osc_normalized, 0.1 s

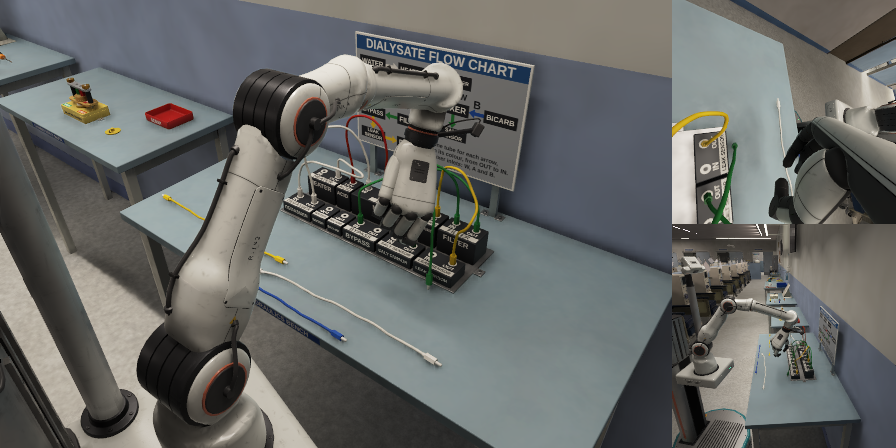R 576 193 169, -4 46 -89, -59 -73 -35, 9, tips 24 45 155, 25 89 157, 9 62 105, -14 57 94, -30 56 85. Base. Camera -34 -521 836, 44 69 -57, 82 -56 -5

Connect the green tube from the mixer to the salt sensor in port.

[0.002, -0.023, -0.030, 0.083, 0.018, -0.179, 0.87, 0.000, 0.000, 0.000, 0.000, 0.000, 0.000, 0.000, 0.000, 0.000, 0.000, 0.000, 0.000, 0.000, 0.000, 0.000, 0.000, 0.000, 0.000]
